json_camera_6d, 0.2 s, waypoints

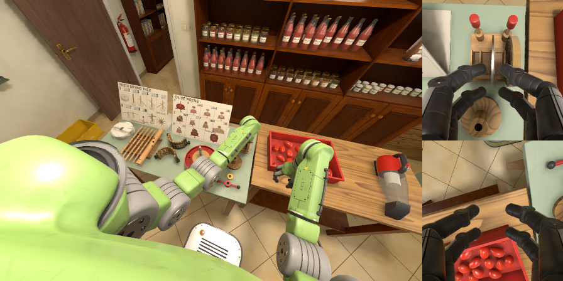R 346 190 670, 0 59 81, -85 -43 32, 34, tips 18 -25 147, 18 25 147, -18 25 147, -18 -25 147. L 211 -13 896, 13 22 97, 96 24 -18, 16, tips 18 16 147, 18 -16 147, -18 -16 146, -18 16 147. Base. Head 22 54. Camera 862, 0 -59 -80
{"right": {"position": [0.346, 0.190, 0.670], "rotation": [-0.531, 0.686, -0.497, -0.847, -0.428, 0.315], "gripper": 0.034, "thumb": [0.018, -0.025, 0.147], "index": [0.018, 0.025, 0.147], "middle": [-0.018, 0.025, 0.147], "ring": [-0.018, -0.025, 0.147]}, "left": {"position": [0.211, -0.013, 0.896], "rotation": [0.266, -0.948, 0.176, 0.955, 0.236, -0.178], "gripper": 0.016, "thumb": [0.018, 0.016, 0.147], "index": [0.018, -0.016, 0.147], "middle": [-0.018, -0.016, 0.146], "ring": [-0.018, 0.016, 0.147]}, "base": [0.000, 0.000, 0.000], "head": [0.388, 0.934]}

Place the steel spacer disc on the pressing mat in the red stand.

{"right": {"position": [0.346, 0.190, 0.671], "rotation": [-0.531, 0.686, -0.497, -0.847, -0.428, 0.315], "gripper": 0.034, "thumb": [0.018, -0.025, 0.147], "index": [0.018, 0.026, 0.147], "middle": [-0.018, 0.026, 0.147], "ring": [-0.018, -0.026, 0.147]}, "left": {"position": [0.215, -0.007, 0.917], "rotation": [0.267, -0.948, 0.175, 0.955, 0.236, -0.178], "gripper": 0.015, "thumb": [0.018, 0.015, 0.147], "index": [0.018, -0.015, 0.147], "middle": [-0.018, -0.015, 0.146], "ring": [-0.018, 0.015, 0.147]}, "base": [0.000, 0.000, 0.000], "head": [0.388, 0.934]}
